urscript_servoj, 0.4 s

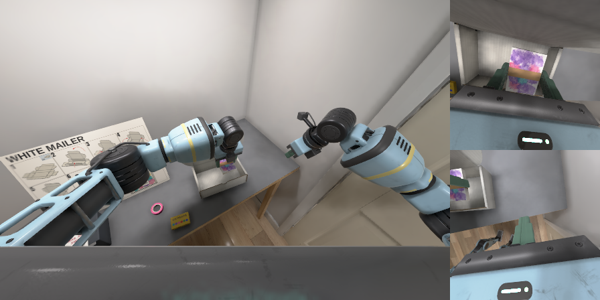R joints 62 49 -46 110 62 -86 16, 504 -248 185, 33 19 -92, 50 -86 0, 0. L joints 82 4 -81 69 58 -88 85, 532 -4 101, 16 6 -99, 36 -93 0, 63. Torso joints 495. Base. Head 0 47. Camera 124 0 618, 68 0 -73, 0 -100 0
servoj([1.0750, 0.8479, -0.8055, 1.9151, 1.0755, -1.4987, 0.2863]) # right
rq_move(255) # right
servoj([1.4335, 0.0727, -1.4130, 1.2085, 1.0156, -1.5400, 1.4838]) # left
rq_move(109) # left
set_torso([0.495])
set_base([0.000, 0.000, 0.0000])
set_head([-0.0007, 0.8213])

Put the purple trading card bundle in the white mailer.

servoj([1.0715, 0.8481, -0.8062, 1.9114, 1.0761, -1.4947, 0.2831]) # right
rq_move(254) # right
servoj([1.4303, 0.0292, -1.4359, 1.1231, 1.0111, -1.4973, 1.4872]) # left
rq_move(120) # left
